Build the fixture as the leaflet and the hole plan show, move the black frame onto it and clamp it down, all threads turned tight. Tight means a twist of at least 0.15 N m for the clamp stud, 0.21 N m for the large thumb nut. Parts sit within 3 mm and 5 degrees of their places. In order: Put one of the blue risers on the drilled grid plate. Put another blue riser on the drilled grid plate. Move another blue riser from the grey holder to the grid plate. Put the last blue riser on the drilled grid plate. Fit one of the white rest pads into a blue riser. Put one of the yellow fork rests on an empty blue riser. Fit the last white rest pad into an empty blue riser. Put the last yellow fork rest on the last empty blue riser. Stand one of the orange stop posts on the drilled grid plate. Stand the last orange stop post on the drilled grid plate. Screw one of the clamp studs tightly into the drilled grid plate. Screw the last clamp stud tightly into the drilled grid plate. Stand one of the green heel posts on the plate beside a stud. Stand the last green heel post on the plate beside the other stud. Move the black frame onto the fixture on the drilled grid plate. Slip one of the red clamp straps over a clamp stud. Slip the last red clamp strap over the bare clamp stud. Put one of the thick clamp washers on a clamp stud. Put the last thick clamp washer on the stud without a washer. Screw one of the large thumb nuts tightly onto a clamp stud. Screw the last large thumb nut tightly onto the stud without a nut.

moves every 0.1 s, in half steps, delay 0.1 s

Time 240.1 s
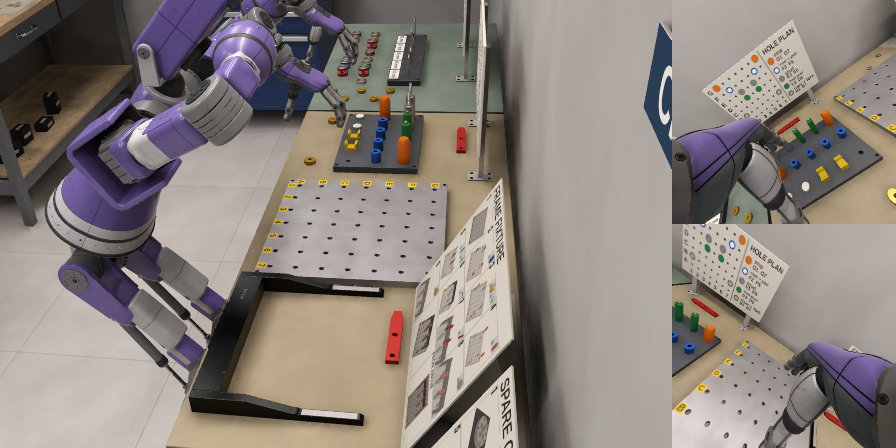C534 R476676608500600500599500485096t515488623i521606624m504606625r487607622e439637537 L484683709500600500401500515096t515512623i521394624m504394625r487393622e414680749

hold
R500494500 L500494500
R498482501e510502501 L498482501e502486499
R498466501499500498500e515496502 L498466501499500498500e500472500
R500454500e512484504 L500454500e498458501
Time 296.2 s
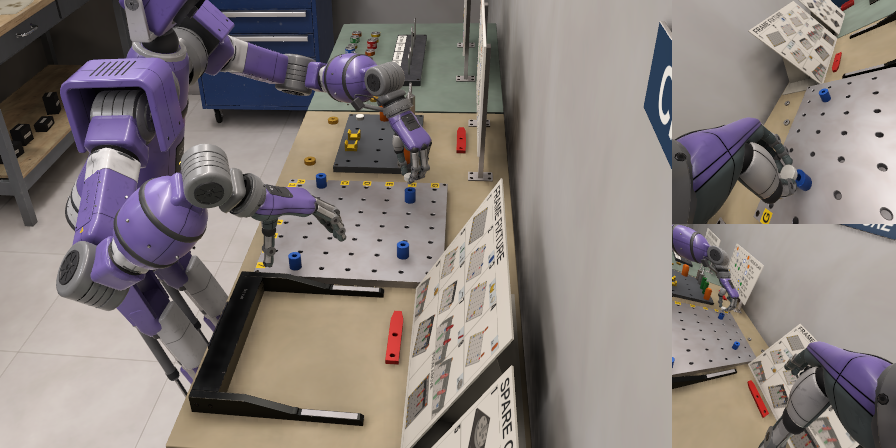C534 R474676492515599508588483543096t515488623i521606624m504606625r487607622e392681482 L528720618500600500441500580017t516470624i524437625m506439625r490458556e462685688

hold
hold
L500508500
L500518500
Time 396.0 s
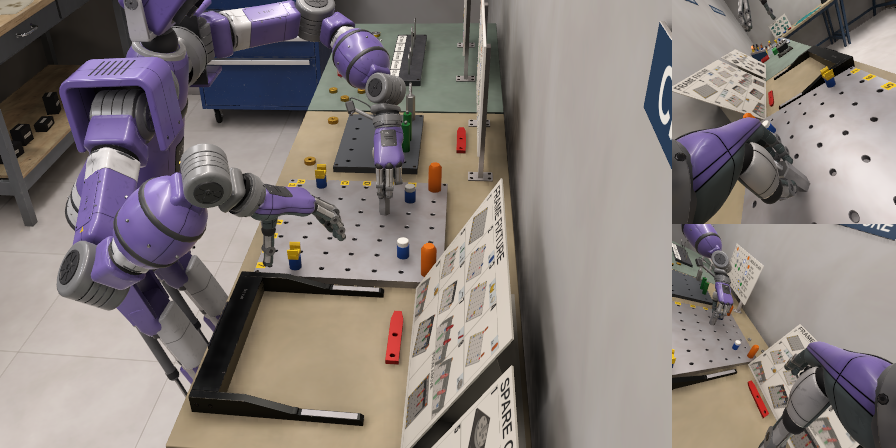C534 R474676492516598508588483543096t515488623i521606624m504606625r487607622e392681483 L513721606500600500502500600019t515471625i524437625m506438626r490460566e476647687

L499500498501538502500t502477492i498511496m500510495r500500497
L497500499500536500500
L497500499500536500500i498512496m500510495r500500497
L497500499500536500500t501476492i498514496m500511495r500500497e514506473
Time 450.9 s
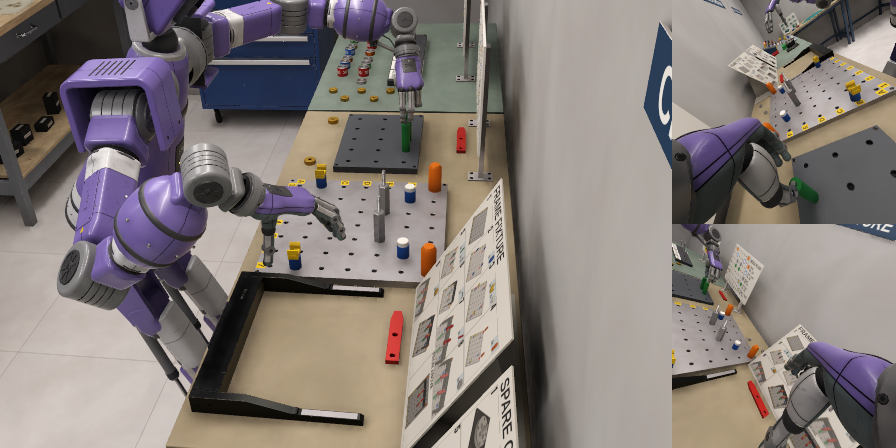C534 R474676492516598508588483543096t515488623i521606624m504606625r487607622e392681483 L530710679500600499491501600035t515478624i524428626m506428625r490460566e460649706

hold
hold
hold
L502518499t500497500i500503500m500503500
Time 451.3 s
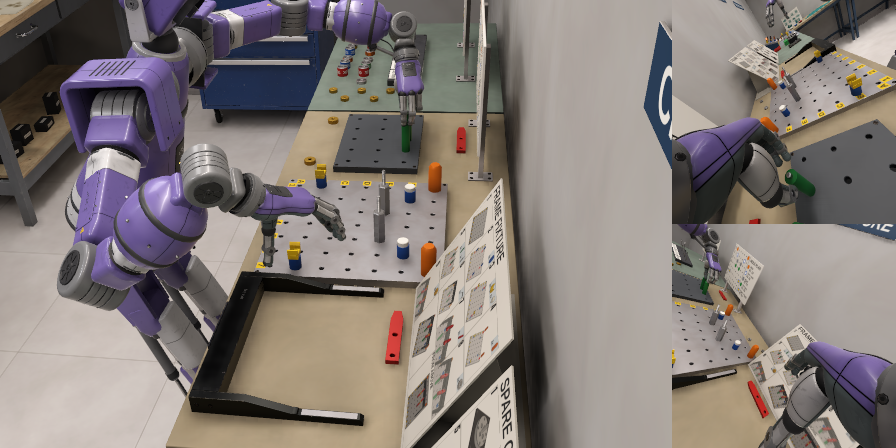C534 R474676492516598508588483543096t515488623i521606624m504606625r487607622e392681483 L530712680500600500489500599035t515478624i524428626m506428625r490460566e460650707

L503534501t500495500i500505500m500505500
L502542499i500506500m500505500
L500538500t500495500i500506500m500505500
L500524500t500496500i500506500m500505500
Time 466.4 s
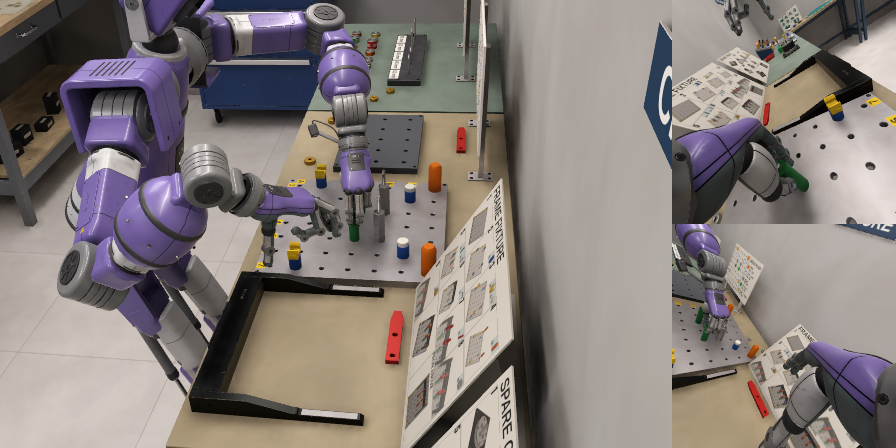C534 R474676492516598508588483543096t515488623i524605624m506606625r490540570e392681483 L495721581500600500489500599014t515469624i524440626m506440625r490457556e482651675

R499502503t500502501i500494501m500497500 Lt501489497i498508497m500503499
R502510518500496500500t500508501i500489501m500492500 Lt500496499i499503499m500501499
R503520536500494500500t500511501i500486501m500488500 Lt500501500i500499500m500499500
R506526548500492500500t500512501i500488500m500488500 Lt500501500i500499500
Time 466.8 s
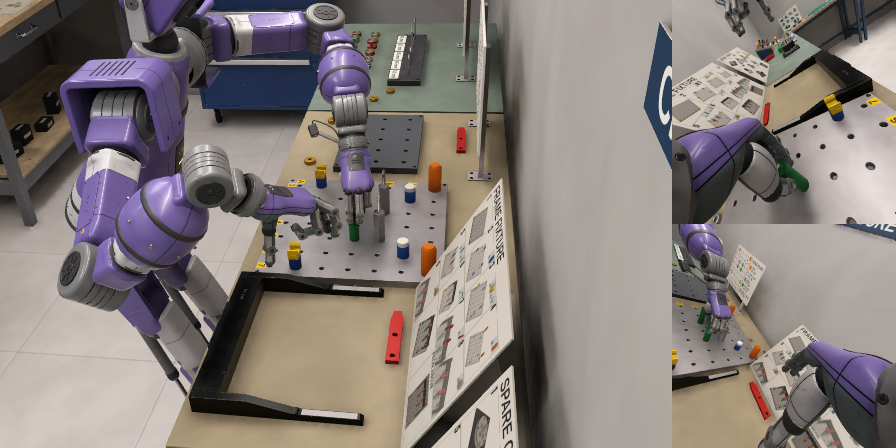C534 R474678495515599508588483545091t515493624i524597626m506601625r490540566e392682483 L495721581500600500489500599015t515470624i524439626m506439625r490457556e482651675

R505528553500490500500t500511500i500496500m500488500 L500498500t500502500i500498500m500498500
R505532558500490500500t500505500i500496500m500495500 L500484500t500502500i500498500m500497500
R505534562500488500500t500505500m500496500 L500468500t501506500i500493500m500494500r500501502
R505534565502488499500t500508500i500495500m500497500r500500499 L500462500500502500500t500510500i500488499m500489500r500501505
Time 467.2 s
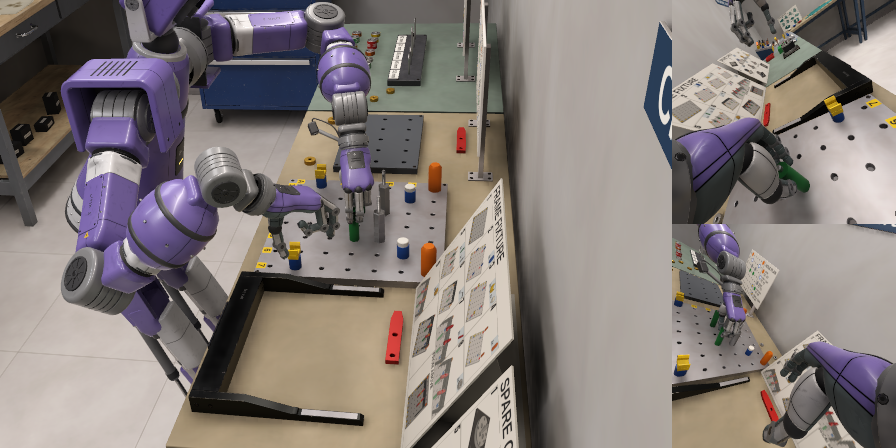C534 R475684507515599509584483551070t515504624i524589626m506589625r490540566e392686485 L495719581500600500489500599021t515472624i524437626m506437625r490457556e482650675

R505534562502488499500t500502500i500499500m501498500r501500500 L500464500500506500500t500514500i500484499m500485500r500503506
R505536562500488500500t500507500i500497500m500496500r500500499 L504466502503514501500t500517500i500483500m500483501r500502506
R506534564500488500500t500497500i500502500m501500500r500500501 L505472504506522501500t500514500i500486500m501485500r500501505
R505534565500488500500m500501500 L511476510507528500500r500500504
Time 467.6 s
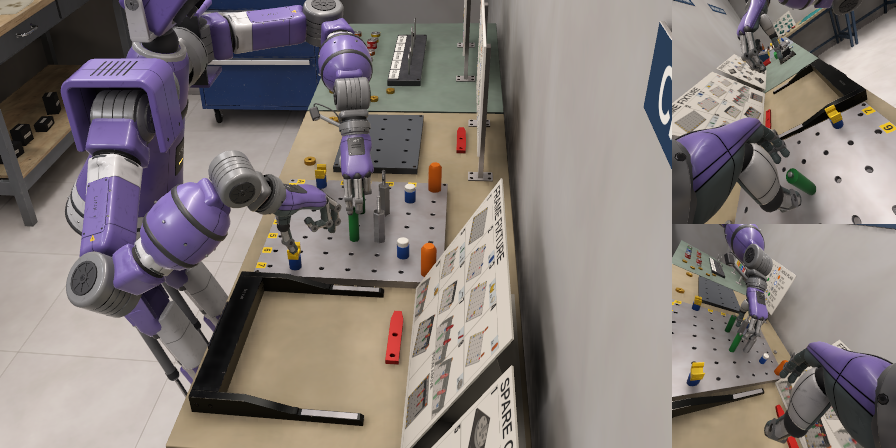C534 R476692521514599510579483559061t515510624i524585626m506586625r490540566e392690488 L495711581500600502496498600055t515488625i524418626m506419626r490460562e482647676

R506536564502488499500i500502500 L515480517506532499500e501490494
R505534562502490499500 L514482519506532499500t500501500m500499500
R506534564500490500500 L515482521509532499500
R506534564500488500500 L515484521509532499500
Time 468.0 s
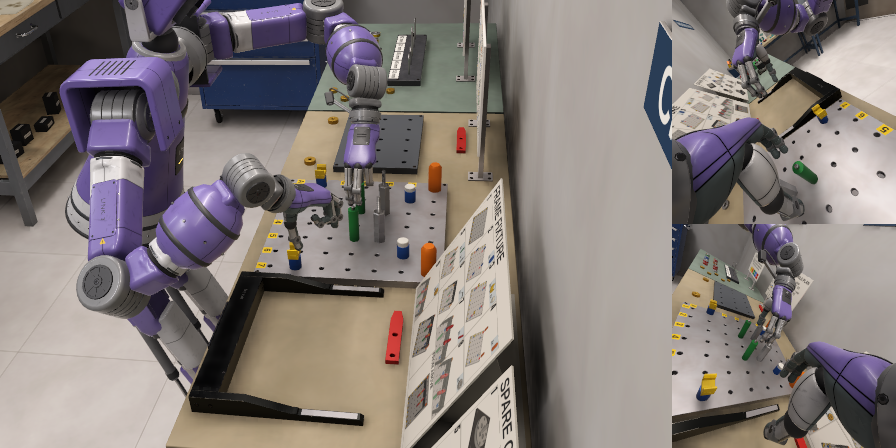C534 R477699535513599511574483565066t515506624i524587626m506587625r490540567e395693491 L498707585502600506519493598067t515494625i524413625m507413625r490460566e482645675

R506536564500488500500e520530525 L517480520506532499500
R504534561502488499500 L516482523506532499500
R504534563502488499500 L516482523507532496500
R505530558500490500500 L515482521507532496500
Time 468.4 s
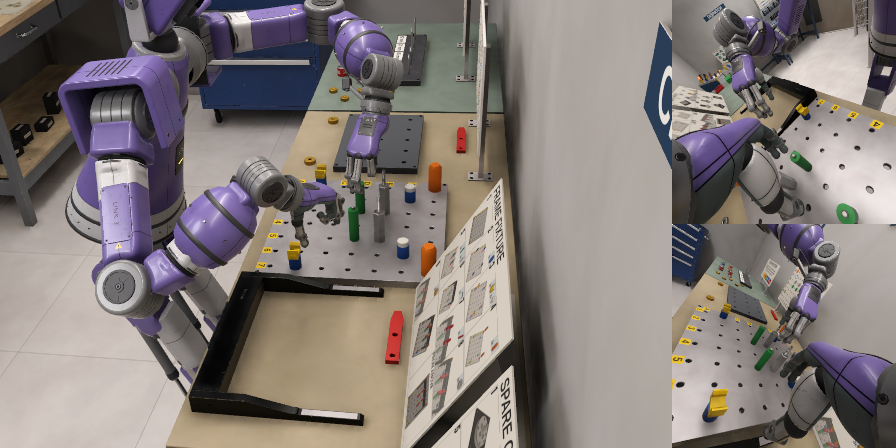C534 R478707549512599513568483572066t515506624i524587626m506587625r490540567e399699495 L502703590505599511543488590067t515494625i524413625m506413625r490460566e483644673

R505528553500492500500 L515482521507530496500
R504524545500492500500 L513486518506524499500
R503520536500494500500 L510490513504518500500
R503512520502496499500 L506494506502512499500
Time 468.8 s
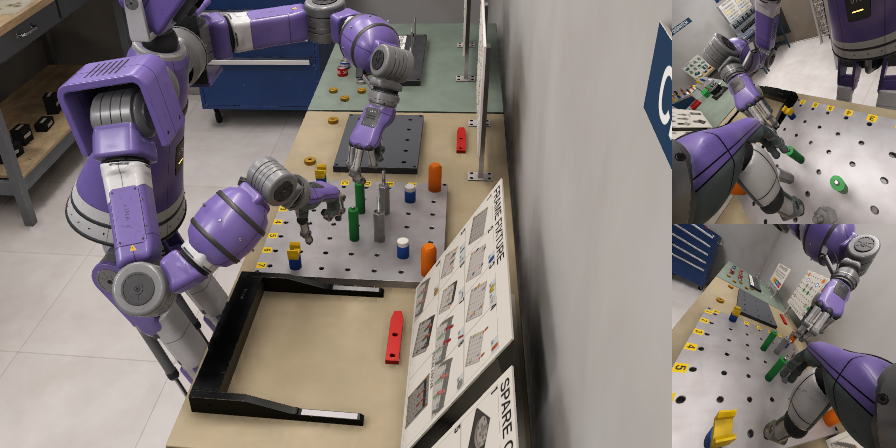C534 R479713560511599513563483576066t515506624i524587626m506587625r490540567e404703501 L505699594510599513560484579067t515494625i524413625m506413625r490460566e484643670

hold
hold
hold
hold
B499500495
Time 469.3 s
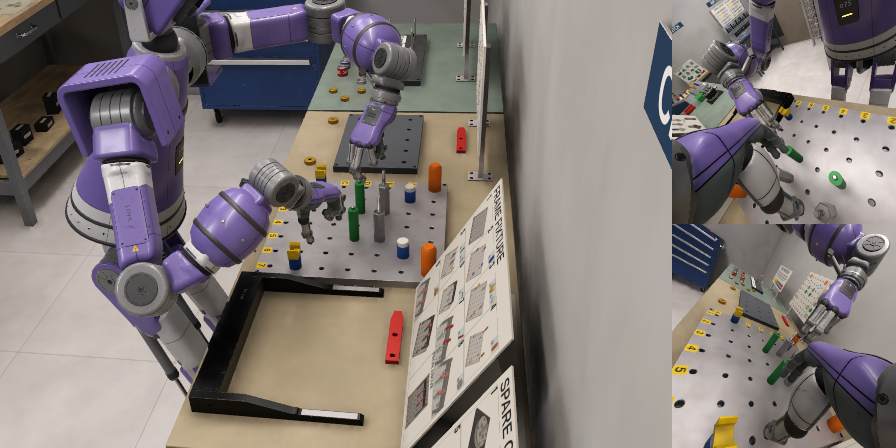C534 R479714561511598514562482576066t515506624i524587626m506587625r490540567e404704502 L505699595511599513562483576067t515494625i524413625m506413625r490460566e484643669

B499499487
B498498477
B497496468
B497495460
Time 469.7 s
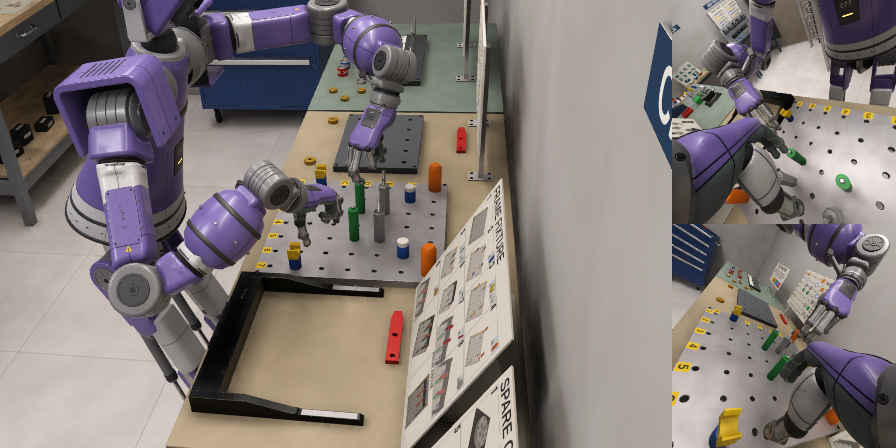C534 R477714558511598513565482574066t515506624i524587626m506587625r490540567e400704501 L505699590511599513565483574067t515494625i524413625m506413625r490460566e486643666

B496495451
B495495443
B495494437
B495493431
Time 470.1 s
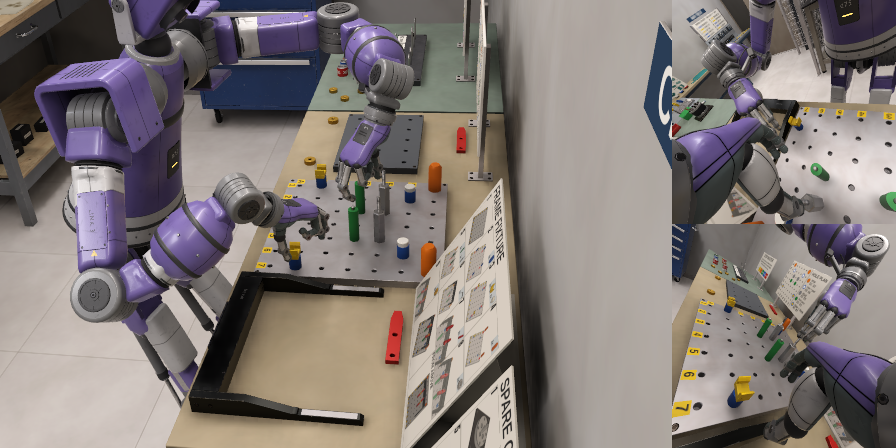C534 R468714544513598512575482564066t515506624i524587626m506587625r490540567e383704499 L500699573513599511575483564067t515494625i524413625m506413625r490460566e492643650

R500500500 B494492427
B493492423
B493492421
B493492419
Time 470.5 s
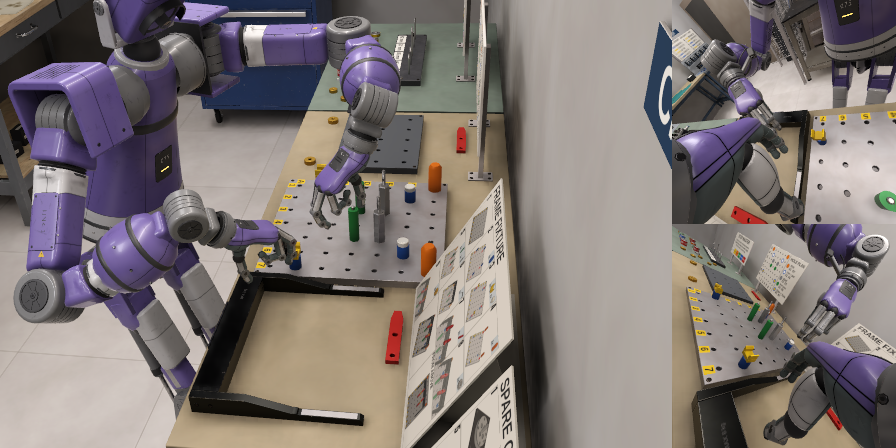C534 R451714526516598509587482546066t515506624i524587626m506587625r490540567e358704501 L488699547515599508587483546067t515494625i524413625m506413625r490460566e497643624

B493492419
B493492419
B494493422
R498500501498500501500 B494493425
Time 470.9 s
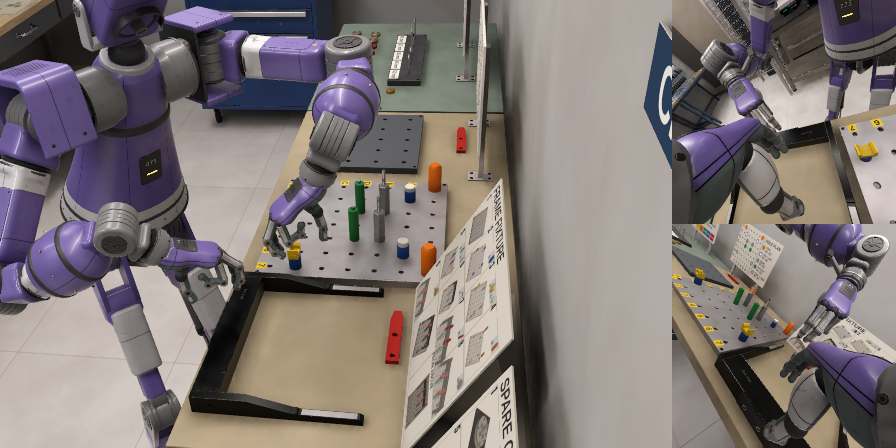C534 R427714512517598505596482524066t515506624i524587626m506587625r490540567e331704509 L468699523516599504596483524067t515494625i524413625m506413625r490460566e496643595

B494493430
B495493436
B495494441
B496495447
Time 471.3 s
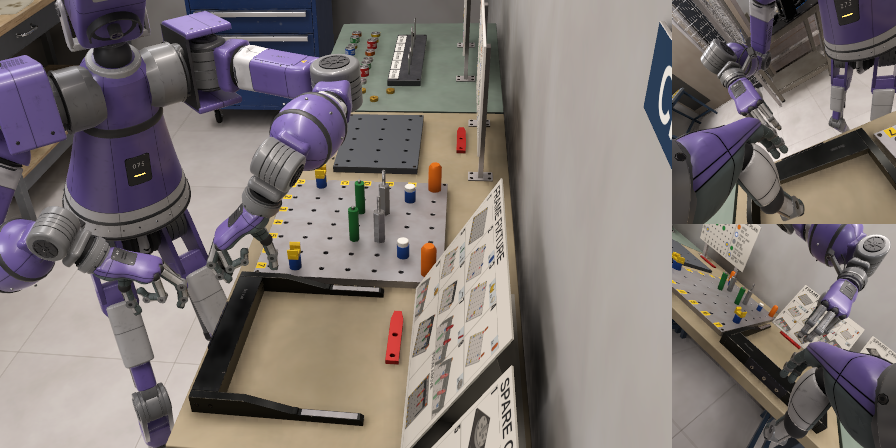C534 R404714504517598500598483503066t515506624i524587626m506587625r490540567e310704522 L446699506517599501599483503067t515494625i524413625m506413625r490460566e489643570

B496496456
B497496465
B498497474
B499498483
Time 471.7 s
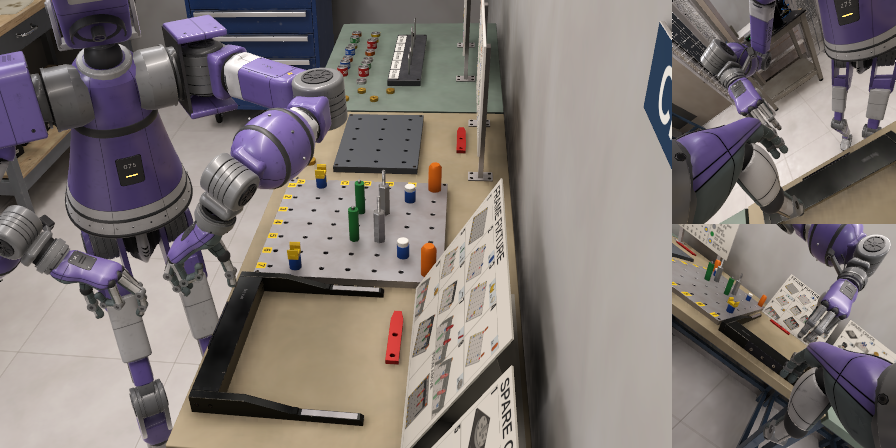C534 R388714502517598498598483489066t515506624i524587626m506587625r490540567e298704533 L431699498517599498598483489067t515494625i524413625m506413625r490460566e482643555

R502500499 B499499492
hold
hold
hold
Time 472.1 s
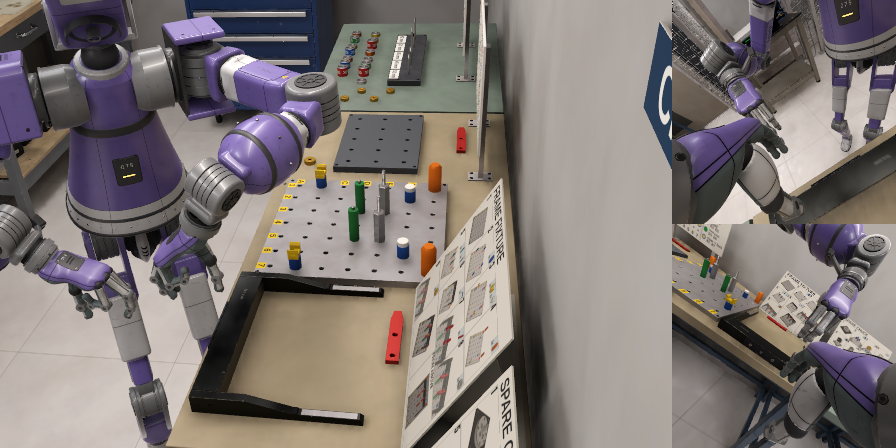C534 R385714501517598497597483486066t515506624i524587626m506587625r490540567e295704535 L427699496517599498598483486067t515494625i524413625m506413625r490460566e480643552

hold
R524502513 L502512492
R550506528 L505522485
R570508537 L507528481
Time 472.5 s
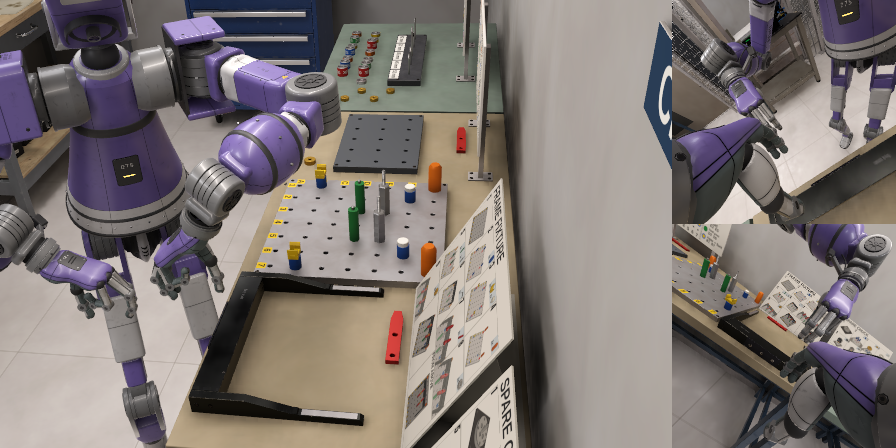C534 R387714502517598497597483486066t515506624i524587626m506587625r490540567e297705535 L427700495517599497598483486067t515494625i524413625m506413625r490460566e480644552

R580508542 L508530479
R585508547 L507534477
R588510547e585532509 L509540476
R588510547 L508540474
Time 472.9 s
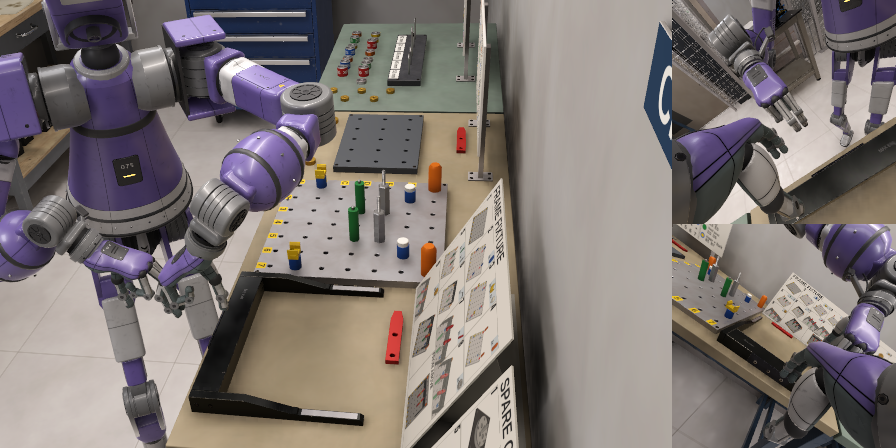C534 R403716511517599497598483486066t515506624i524587626m506587625r490540567e311711534 L429706491517599498598483486067t515494625i524413625m506413625r490460566e477648549

R588508547 L509540473499502498500
R584508545500502500500 L509538473
R585508547e571506506 L509538476
R585508547e557490479 L506532482
